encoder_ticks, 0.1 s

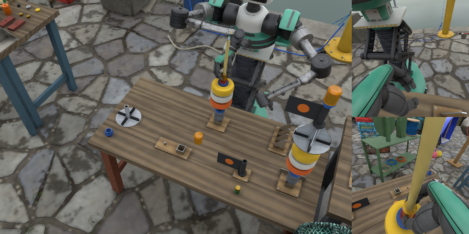R joints 118 25 -92 124 65 -105 153, 461 -2 379, 35 30 -89, 65 -76 0, 22, tips 14 27 124, 24 63 126, 7 66 126, -10 43 56, -22 42 51. L joints 98 49 -106 95 116 -104 -96, 370 257 185, -22 41 -89, 87 48 1, 18, tips 15 -30 124, 23 -63 125, 6 -64 125, -10 -40 66, -21 -39 60. Torso joints 189. Base. Camera 1692 353 1523, -58 -30 -76, -44 90 -2
3392,2334,1000,3456,2783,855,3788,22,14,27,124,24,63,126,7,66,126,-10,43,56,-22,42,51,3158,2604,838,3127,3371,861,957,18,15,-30,124,23,-63,125,6,-64,125,-10,-40,66,-21,-39,60,189,0,0,2048

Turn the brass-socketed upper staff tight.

3383,2470,1009,3527,2738,1044,3545,25,14,25,124,24,64,126,7,67,126,-10,43,56,-22,42,51,3161,2606,839,3131,3372,860,961,18,15,-30,124,23,-63,125,6,-64,125,-10,-40,66,-21,-39,60,188,0,0,2048
